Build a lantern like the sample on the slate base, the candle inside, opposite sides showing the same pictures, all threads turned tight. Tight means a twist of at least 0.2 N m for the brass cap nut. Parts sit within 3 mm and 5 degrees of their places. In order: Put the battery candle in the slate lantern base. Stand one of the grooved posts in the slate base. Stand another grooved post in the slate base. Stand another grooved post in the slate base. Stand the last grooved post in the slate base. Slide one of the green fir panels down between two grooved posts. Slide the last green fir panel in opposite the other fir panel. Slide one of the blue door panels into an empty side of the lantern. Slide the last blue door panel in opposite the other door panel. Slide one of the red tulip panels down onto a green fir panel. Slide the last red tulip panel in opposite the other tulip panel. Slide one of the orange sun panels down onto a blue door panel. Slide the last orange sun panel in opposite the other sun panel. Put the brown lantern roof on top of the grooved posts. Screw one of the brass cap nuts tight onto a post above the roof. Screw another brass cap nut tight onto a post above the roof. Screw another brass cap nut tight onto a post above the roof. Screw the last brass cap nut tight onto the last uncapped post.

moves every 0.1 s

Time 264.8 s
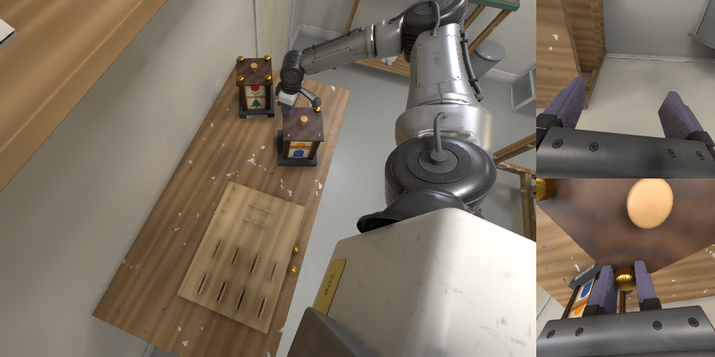C569 R520663384500600500458500409025e586574362 L414646135500600500453500412094e466565082 E438568

R500500500500554500500
R499500500500554500500
R499500500500554500500
R499500500500554500500
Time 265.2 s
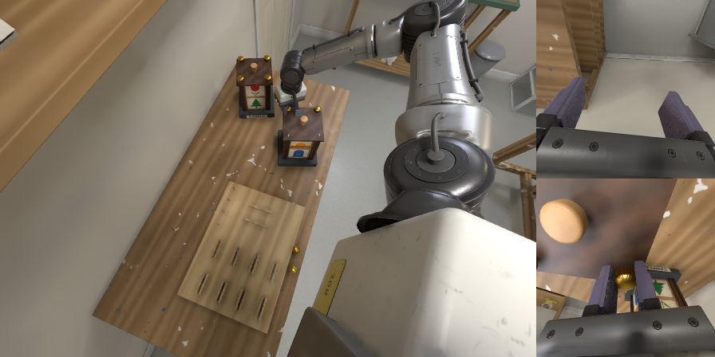C569 R520663384500600500404500473025e586575362 L414646135500600500453500412094e466565082 E438568

R499500500500554500500
R500500500500551500500
R499500500500533500500
R499500500500514500500
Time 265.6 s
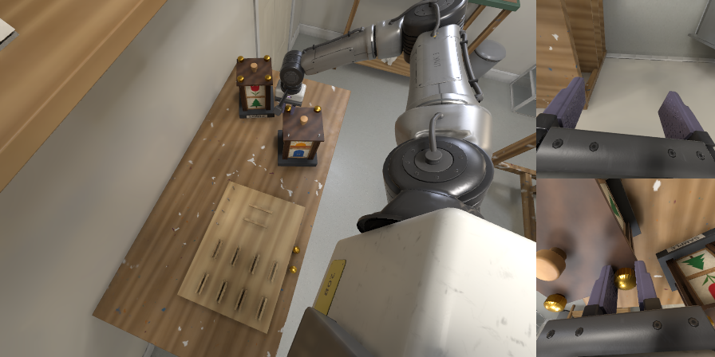C569 R520664384500600500404500529025e587575361 L414646135500600500453500412094e466565082 E438568

hold
hold
R499500500500524500500
R499500500500546500500
